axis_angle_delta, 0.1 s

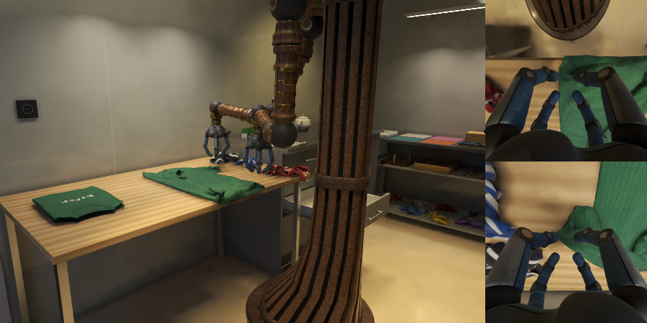R 650 -419 899, 0 0 -100, 94 35 0, 48, tips 0 -34 179, 34 0 179, 0 34 179, -34 0 179. L 301 -151 898, 0 0 -100, -35 94 0, 44, tips 0 32 179, 32 0 179, 0 -32 179, -32 0 179. Base. Camera -187 1461 1319, 33 -92 -22, -94 -34 0

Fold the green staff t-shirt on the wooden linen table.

right position: 0.0 0.0 -0.3; gripper: 4.9; thumb: 0.0 0.0 0.0; index: 0.0 0.0 0.0; middle: 0.0 -0.1 0.0; ring: 0.1 0.0 0.0
left position: 0.0 0.0 -0.2; gripper: 4.4; index: 0.0 0.0 0.0; middle: 0.0 0.0 0.0; ring: 0.0 0.0 0.0
base: 0.0 0.0 0.0
